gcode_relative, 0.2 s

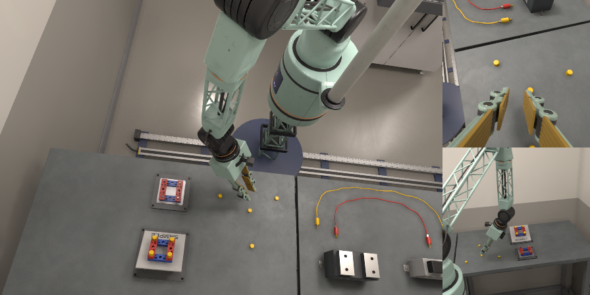R 239 523 81, -46 24 -85, 45 90 1, 30. Base. Camera 443 903 1226, -7 -43 -90, -99 -8 12

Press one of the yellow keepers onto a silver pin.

G91 G1 X-41.5 Y-2.3 Z0.3 A-0.7 B-0.6 C-4.3 S30.3
